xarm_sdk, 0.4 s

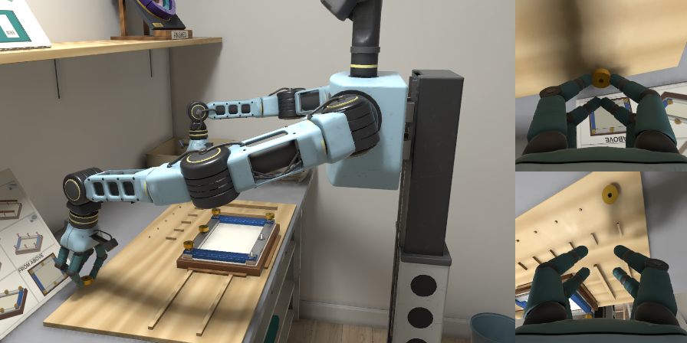R 546 -280 928, -6 8 -99, -37 -93 -5, 34, tips 18 -25 131, 19 25 131, -19 26 131, -19 -25 131. L 646 279 873, 20 -6 -98, 26 97 0, 20, tips 19 18 131, 19 -18 131, -19 -7 127, -19 6 127. Base. Camera 56 1143 1403, 20 -94 -29, -98 -21 0
right.set_servo_cartesian([546.3, -280.3, 928.5, -177.0, 5.1, -21.8])
right.set_gripper_position(260)
right.move_thumb(18.5, -25.3, 130.9)
right.move_index(18.6, 25.1, 130.9)
right.move_middle(-18.6, 25.7, 130.9)
right.move_ring(-18.6, -25.4, 131.2)
left.set_servo_cartesian([645.7, 279.3, 873.2, -180.0, 12.2, 165.0])
left.set_gripper_position(149)
left.move_thumb(18.7, 17.8, 130.6)
left.move_index(18.6, -18.0, 130.9)
left.move_middle(-18.6, -6.5, 127.0)
left.move_ring(-18.6, 6.3, 126.7)
base.move(0.0, 0.0, 0.0)

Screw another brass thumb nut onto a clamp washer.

right.set_servo_cartesian([599.9, -315.7, 894.3, -179.9, 0.0, -14.9])
right.set_gripper_position(261)
right.move_thumb(18.5, -25.0, 130.3)
right.move_index(18.6, 25.0, 130.2)
right.move_middle(-18.6, 25.8, 130.8)
right.move_ring(-18.6, -25.6, 131.2)
left.set_servo_cartesian([585.5, 247.9, 928.0, -179.8, 11.9, 147.9])
left.set_gripper_position(38)
left.move_thumb(18.6, 7.2, 127.4)
left.move_index(18.6, -1.0, 124.8)
left.move_middle(-18.6, -2.2, 125.7)
left.move_ring(-18.6, 2.2, 125.6)
base.move(0.0, -0.1, 0.0)
